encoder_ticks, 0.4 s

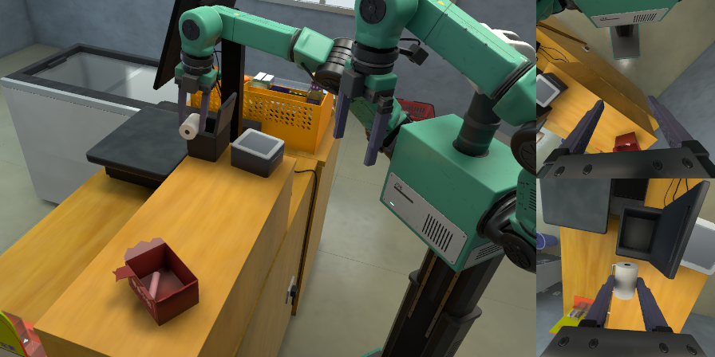R joints 138 -6 115 69 41 87 76, 497 -398 126, 8 -7 -99, -76 64 -11, 39. L joints 156 5 -98 70 154 -110 71, 330 -30 251, 0 0 -100, 0 100 0, 80. Torso joints 916. Camera 767 446 628, -40 -70 -60, -89 45 7
3620,1978,3354,2838,2519,3043,2914,39,3820,2109,929,2842,3795,799,2859,80,916

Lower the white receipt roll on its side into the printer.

3642,2045,3317,2862,2478,3065,2869,30,3819,2110,929,2840,3794,798,2859,80,915
